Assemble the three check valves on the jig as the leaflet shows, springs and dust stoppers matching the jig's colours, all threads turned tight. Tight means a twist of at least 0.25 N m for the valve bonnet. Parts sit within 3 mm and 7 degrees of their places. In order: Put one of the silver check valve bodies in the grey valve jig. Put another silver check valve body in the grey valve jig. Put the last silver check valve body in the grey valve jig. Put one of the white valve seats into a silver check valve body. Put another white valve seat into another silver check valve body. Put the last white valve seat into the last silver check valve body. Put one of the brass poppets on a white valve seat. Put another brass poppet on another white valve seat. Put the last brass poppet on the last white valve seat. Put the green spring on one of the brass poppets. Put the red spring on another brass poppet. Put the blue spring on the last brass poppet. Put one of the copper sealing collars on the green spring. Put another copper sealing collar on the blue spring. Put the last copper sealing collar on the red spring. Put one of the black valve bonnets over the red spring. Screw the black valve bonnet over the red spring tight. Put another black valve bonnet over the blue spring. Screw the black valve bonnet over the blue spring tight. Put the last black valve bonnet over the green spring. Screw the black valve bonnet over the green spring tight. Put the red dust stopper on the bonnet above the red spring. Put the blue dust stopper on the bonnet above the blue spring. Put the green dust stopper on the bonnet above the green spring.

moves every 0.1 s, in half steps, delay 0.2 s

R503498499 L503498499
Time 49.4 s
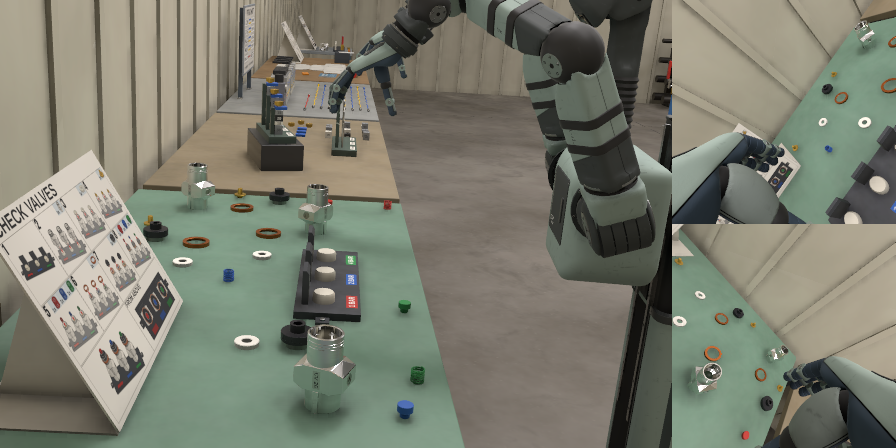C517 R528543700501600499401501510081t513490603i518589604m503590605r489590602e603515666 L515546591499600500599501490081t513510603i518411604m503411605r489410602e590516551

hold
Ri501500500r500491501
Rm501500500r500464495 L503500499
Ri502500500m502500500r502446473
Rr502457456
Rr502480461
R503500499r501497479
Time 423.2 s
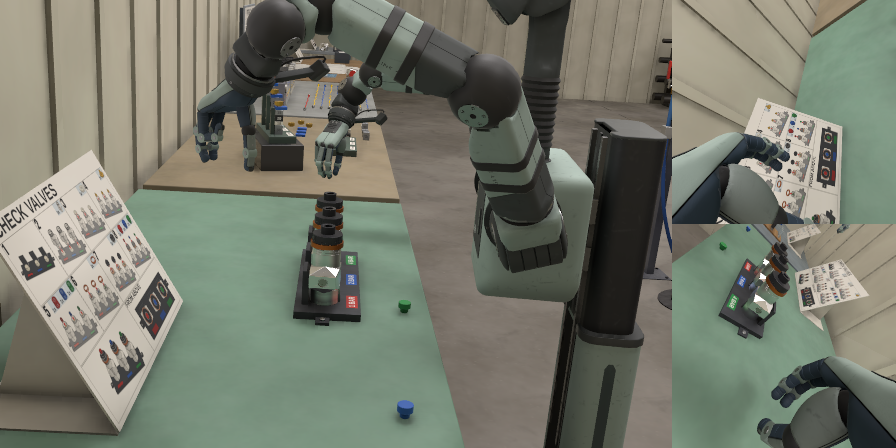C517 R503602698500600499445499416024t513522604i519558605m505560605r492533555e580545705 L468554513500600500576500435066t513500605i520421606m505422606r492466555e549526499

R498544608503540499500
R500546605503540499500
R500548594502536501500
R502542564502528501500
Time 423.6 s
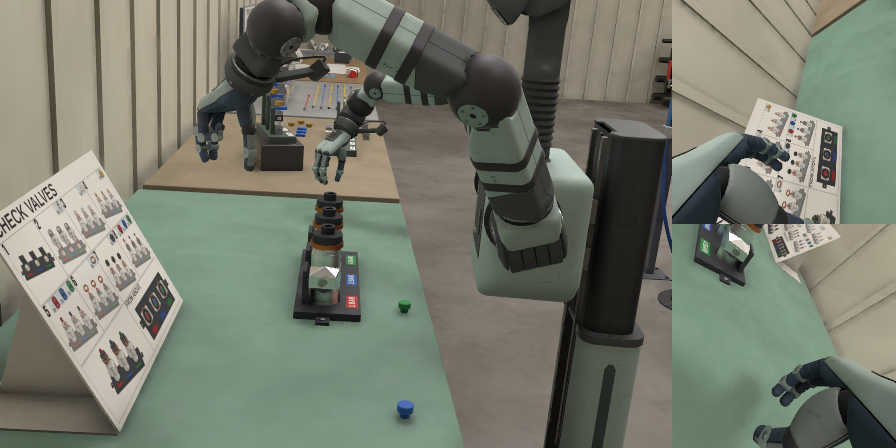C517 R502611723500600499423500437031t513518605i520561606m506561605r492534556e580551708 L468554513500600500576500435066t513500605i520421606m505422606r492466555e549526499

R502532534500518500500
R501514512502508501500
R500502500502502501500
hold
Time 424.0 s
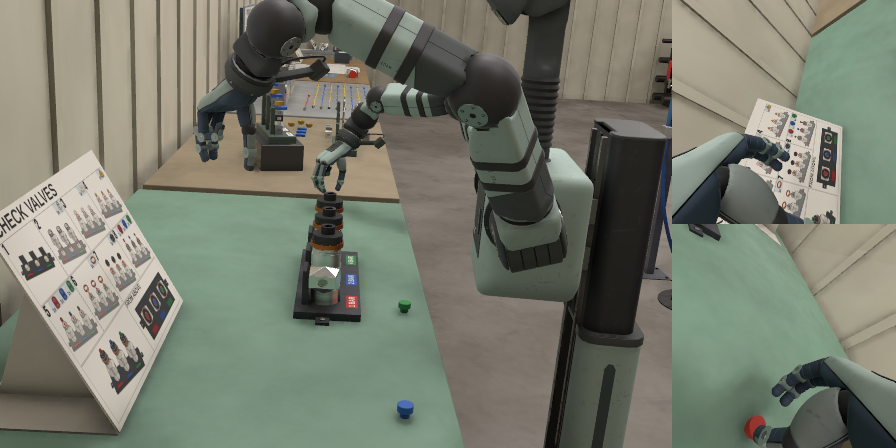C517 R502620736500600499412500452031t513518605i520561606m506561605r492534556e578558710 L468554514500600500576500435066t513500605i520421606m505422606r492466555e549526499

hold
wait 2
R502498496
R502496495
hold
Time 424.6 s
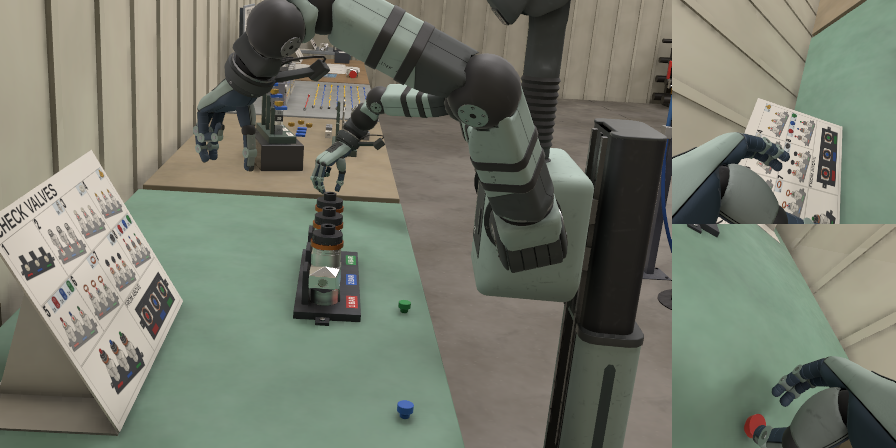C517 R502620736500600500412500452031t513518605i520561606m506561605r492534556e578558710 L468554514500600500576500435066t513500605i520421606m505422606r492466555e549526499

hold
R502502501
R499516506499500502500
R498532510
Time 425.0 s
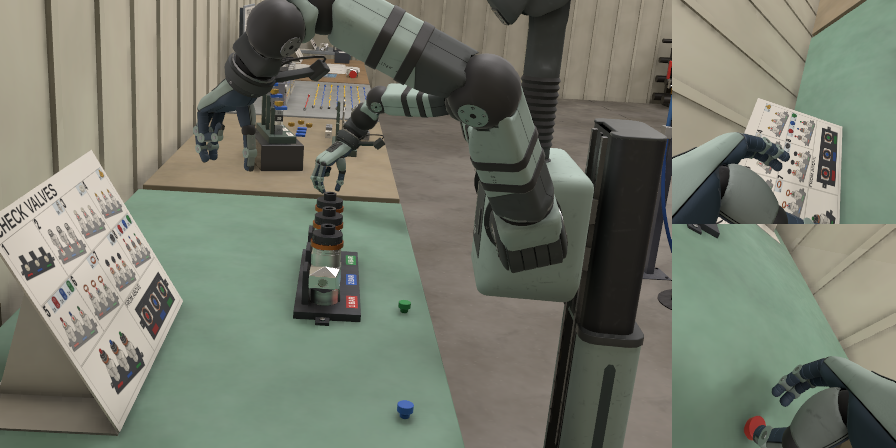C517 R502620735500600500412500452031t513518605i520561606m506561605r492534556e579558710 L468554513500600500576500435066t513500605i520421606m505422606r492466555e549526499

R499538508499502502500
R500534504
R500520500
hold
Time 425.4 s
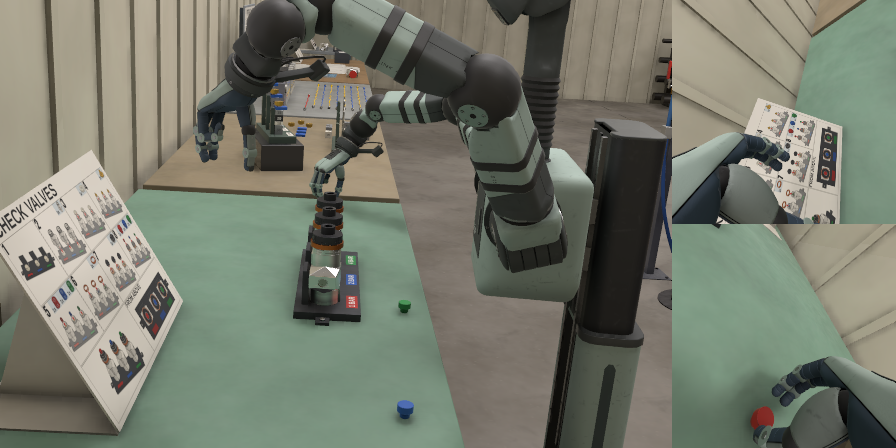C517 R501626737499600499412499453031t513518605i520561606m506561605r492534556e577561711 L468554513500600500576500435066t513500605i520421606m505422606r492466555e549526499

hold
Rt500503500i500497500m500499500
R503498497t500506500i500494500m500495500
hold
